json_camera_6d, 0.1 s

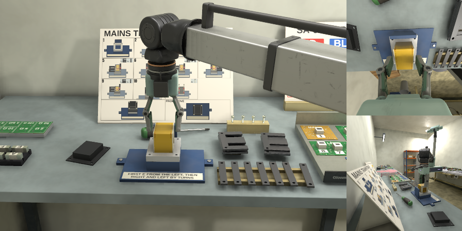R -23 23 911, 2 91 41, 100 1 -6, 56. Base. Camera 505, -2 -91 -41
{"arm": {"position": [-0.023, 0.023, 0.911], "rotation": [0.055, -0.412, 0.909, 0.998, 0.006, -0.058], "gripper": 0.056}, "base": [0.000, 0.000, 0.000]}

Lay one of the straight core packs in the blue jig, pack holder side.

{"arm": {"position": [-0.004, -0.003, 0.893], "rotation": [0.055, -0.412, 0.910, 0.998, 0.006, -0.058], "gripper": 0.021}, "base": [0.000, 0.000, 0.000]}
